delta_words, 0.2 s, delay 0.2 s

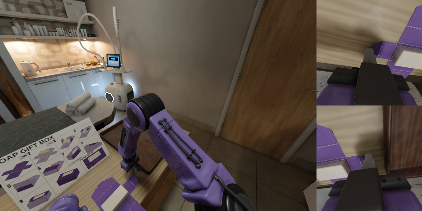R -155 677 405, 0 100 0, 58 -1 81, 0. L -298 677 150, 0 100 -1, 59 1 81, 0. Base. Camera 710, 0 49 87, 100 0 0

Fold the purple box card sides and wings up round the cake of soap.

R right 5 up 3 away 7 tipaway 0 L left 3 up 6 near 9 tipaway 9 tipleft 12 B500500500
